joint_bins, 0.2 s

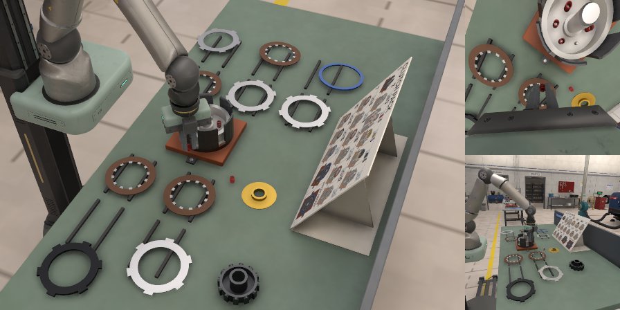R joints 11 22 -6 111 3 47 30, 487 -134 108, 0 -1 -100, 76 65 0, 11. Torso joints 520. Base. Camera 1011 -1057 1178, -28 63 -73, 92 39 -1

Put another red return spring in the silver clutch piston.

112 121 131 128 125 135 148 16 128 128 128 128
